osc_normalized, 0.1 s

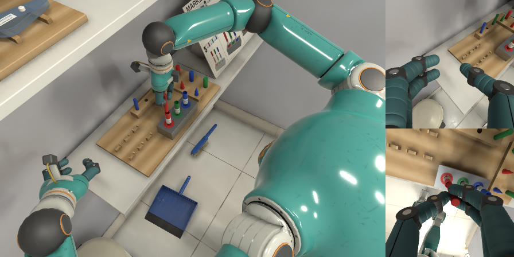R 499 68 186, 13 -6 -99, 50 -86 12, 0, tips 0 -7 145, 12 7 146, -12 12 147. L 474 372 223, 70 -43 -57, -54 -84 -2, 29, tips 0 24 145, 12 -23 146, -12 -22 146. Base. Camera 64 391 790, 40 -41 -82, -73 -69 -2

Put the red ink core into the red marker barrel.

[0.001, 0.007, -0.011, 0.000, 0.000, 0.000, 1.00, 0.000, 0.000, 0.000, 0.000, 0.000, 0.000, 0.000, 0.000, 0.000, 0.000, 0.000, 0.000, 0.000, 0.000, 0.000, 0.54, 0.000, 0.000, 0.000, 0.000, 0.000, 0.000, 0.000, 0.000, 0.000, 0.000, 0.000, 0.000]
